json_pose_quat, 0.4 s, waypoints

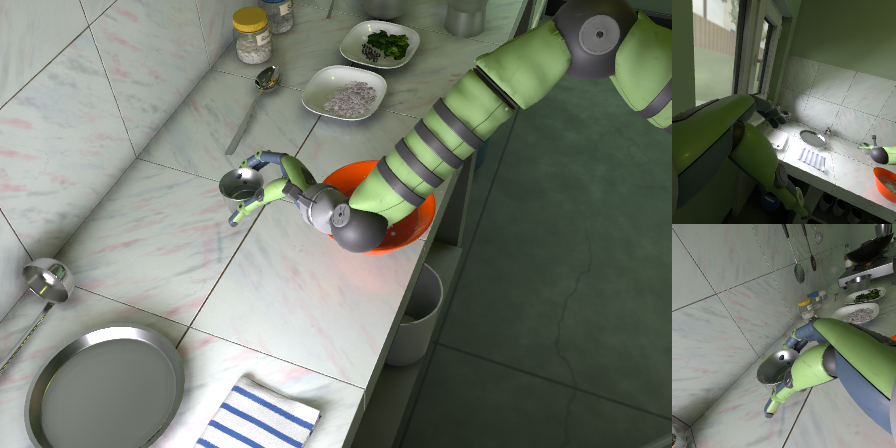R 706 -752 128, 71 -47 -53, -46 -87 16, 68, tips 15 -2 145, 23 81 144, 6 81 144. L 569 18 355, 11 -79 -60, -95 10 -31, 118, tips 15 27 141, 23 -110 144, 6 -110 144. Camera 826 -8 928, -23 -60 -77, -92 39 -3
{"right": {"position": [0.706, -0.752, 0.128], "rotation": [0.181, 0.859, -0.173, 0.447], "gripper": 0.068, "thumb": [0.015, -0.002, 0.145], "index": [0.023, 0.081, 0.144], "middle": [0.006, 0.081, 0.144]}, "left": {"position": [0.569, 0.018, 0.355], "rotation": [0.221, 0.548, -0.708, 0.387], "gripper": 0.118, "thumb": [0.015, 0.027, 0.141], "index": [0.023, -0.110, 0.144], "middle": [0.006, -0.110, 0.144]}}

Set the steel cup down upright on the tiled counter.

{"right": {"position": [0.754, -0.763, 0.048], "rotation": [0.183, 0.858, -0.171, 0.447], "gripper": 0.053, "thumb": [0.016, 0.009, 0.147], "index": [0.023, 0.072, 0.143], "middle": [0.006, 0.076, 0.143]}, "left": {"rotation": [0.221, 0.547, -0.709, 0.388]}}
